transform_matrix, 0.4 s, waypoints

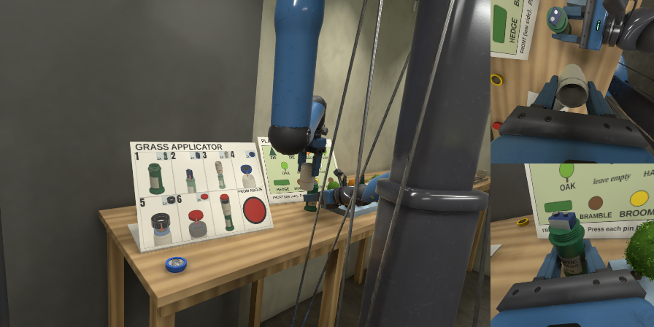R 487 -52 51, 83 46 -31, 48 -87 0, 43. L 378 21 183, 11 -7 -99, -89 -45 -7, 53. Base. Camera -559 440 372, 96 -19 -18, -18 -98 7
right matrix: 0.266 0.484 0.834 0.487 0.151 -0.875 0.460 -0.052 0.952 0.004 -0.306 0.051; gripper: 0.043
left matrix: 0.441 -0.891 0.106 0.378 -0.891 -0.449 -0.066 0.021 0.107 -0.065 -0.992 0.183; gripper: 0.053
base: 0.000 0.000 0.000

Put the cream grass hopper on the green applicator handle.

right matrix: 0.266 0.484 0.833 0.487 0.152 -0.875 0.460 -0.052 0.952 0.004 -0.306 0.051; gripper: 0.034
left matrix: 0.644 -0.760 0.088 0.460 -0.758 -0.649 -0.061 -0.030 0.103 -0.027 -0.994 0.212; gripper: 0.043
